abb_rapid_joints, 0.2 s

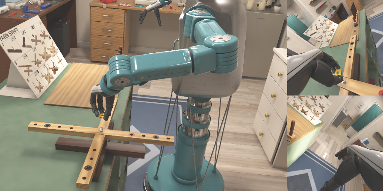R joints 45 124 -50 138 80 -34 38, 348 -419 1016, 0 0 -100, 100 0 0, 96, tips 15 -12 123, 21 106 124, 4 106 125. L joints 97 109 -100 94 124 -59 -65, 329 556 935, 0 -1 -100, -80 60 -1, 18, tips 16 -29 125, 24 -62 126, 7 -62 125. Torso joints 289. Base. Camera 75 1348 1436, 14 -88 -46, -98 -19 8
T_ROB_R: MoveAbsJ [45.5,123.5,-49.6,138.2,79.7,-33.8,37.5], vmax, fine, tool0;
T_ROB_R: g_MoveTo 96.0;
T_ROB_R: Set_thumb [15.1,-12.0,123.1];
T_ROB_R: Set_index [21.2,105.7,124.2];
T_ROB_R: Set_middle [4.1,106.3,125.3];
T_ROB_L: MoveAbsJ [97.2,109.3,-100.5,94.3,123.7,-58.5,-64.8], vmax, fine, tool0;
T_ROB_L: g_MoveTo 17.6;
T_ROB_L: Set_thumb [16.0,-29.4,124.6];
T_ROB_L: Set_index [24.4,-61.9,125.6];
T_ROB_L: Set_middle [6.6,-62.2,125.0];
Set_torso [289.1];
Set_base [0.0,0.0,0.0];

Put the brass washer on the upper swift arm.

T_ROB_R: Set_thumb [15.0,-12.0,123.1];
T_ROB_R: Set_index [21.2,105.6,124.3];
T_ROB_L: MoveAbsJ [97.3,108.7,-100.8,90.9,124.8,-60.0,-67.7], vmax, fine, tool0;
T_ROB_L: g_MoveTo 3.0;
T_ROB_L: Set_thumb [17.7,-42.7,121.3];
T_ROB_L: Set_index [22.9,-54.4,123.4];
T_ROB_L: Set_middle [6.3,-56.0,122.5];
Set_base [0.0,-0.1,0.0];
